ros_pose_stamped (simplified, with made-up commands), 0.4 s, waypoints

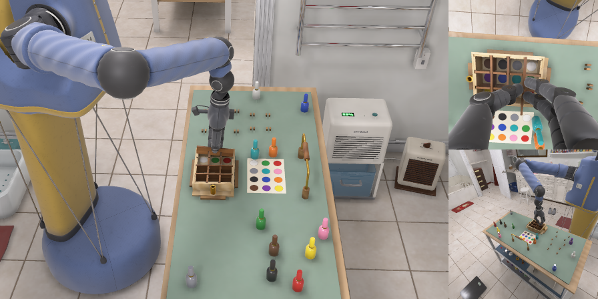R 633 -127 106, -8 -3 -100, -29 96 0, 0, tips 0 -11 176, 15 11 178, -15 11 178. Base. Camera 1114 -1448 1309, -24 71 -66, 95 32 0
pose: {position: {x: 0.6327, y: -0.1274, z: 0.1058}, orientation: {x: 0.147, y: -0.988, z: 0.008, w: 0.043}}
gripper: {position: 0.0000}
thumb: {thumb_x: 0.0000, thumb_y: -0.0112, thumb_z: 0.1760}
index: {index_x: 0.0152, index_y: 0.0108, index_z: 0.1776}
middle: {middle_x: -0.0152, middle_y: 0.0106, middle_z: 0.1776}
base: {forward: 0.0000, left: 0.0000, turn_left: 0.000}

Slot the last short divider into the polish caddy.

pose: {position: {x: 0.6327, y: -0.1266, z: 0.1004}, orientation: {x: 0.151, y: -0.988, z: 0.016, w: 0.041}}
thumb: {thumb_x: 0.0000, thumb_y: 0.0020, thumb_z: 0.1699}
index: {index_x: 0.0152, index_y: 0.0002, index_z: 0.1726}
middle: {middle_x: -0.0152, middle_y: -0.0001, middle_z: 0.1726}
base: {forward: 0.0002, left: 0.0006, turn_left: 0.000}
